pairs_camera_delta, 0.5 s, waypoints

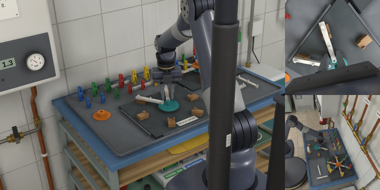R 99 5 1526, 6 88 47, 100 -7 0, 25. Base. Camera 772, -6 -88 -47

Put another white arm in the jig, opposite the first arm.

position x=+36 y=-34 z=-6 rotation rx=+0.4 ry=+6.8 rz=+3.5 grip=+3 | base forward=+0 left=+0 turn_left=+0.0
